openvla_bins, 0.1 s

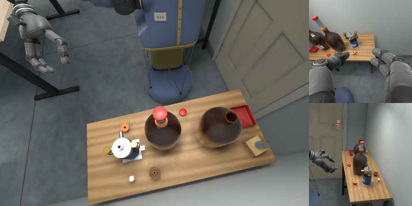R -383 -151 544, 40 89 21, -91 36 20, 62, tips 0 -43 176, 15 42 178, -15 42 178. Base. Camera 753, -9 -39 -92

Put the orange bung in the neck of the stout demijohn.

133 136 139 121 136 122 106 128 128 128 128 128 128 128 128 128 128 128 128
